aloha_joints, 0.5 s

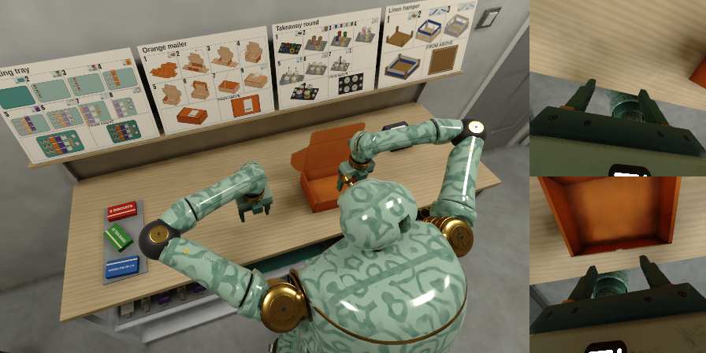R joints 137 45 -112 125 137 -94 103, 428 -175 161, 1 0 -100, -1 -100 0, 75. L joints 132 48 -107 124 138 -100 102, 433 191 160, 0 0 -100, -2 -100 0, 75. Torso joints 199. Base. Camera -42 329 1007, 57 -21 -79, -35 -93 -1
[2.303, 0.846, -1.860, 2.172, 2.404, -1.753, 1.787, 0.68, 2.392, 0.779, -1.952, 2.185, 2.393, -1.641, 1.804, 0.68, 0.199, 0.000, 0.000, 0.000]

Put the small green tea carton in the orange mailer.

[2.304, 0.847, -1.860, 2.174, 2.404, -1.753, 1.788, 0.68, 2.393, 0.779, -1.953, 2.187, 2.393, -1.641, 1.806, 0.68, 0.199, 0.023, 0.150, 0.072]
